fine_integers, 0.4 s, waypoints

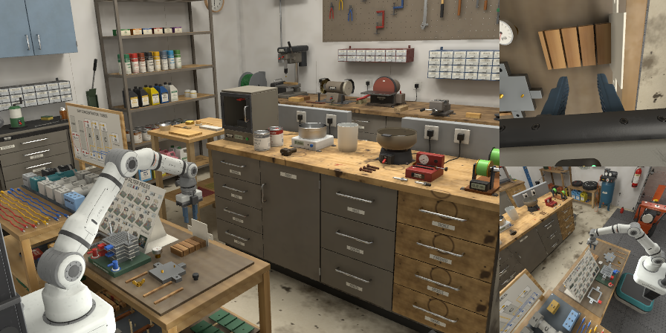R 693 146 163, -2 0 -100, 100 -2 -2, 37. Base. Camera -426 -1359 954, 68 68 -29, 70 -72 -5
69340,14570,16314,-22321,-21892,138,3749,0,0,0

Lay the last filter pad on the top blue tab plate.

70276,14626,16101,-22122,-22237,96,3749,14,2,-1
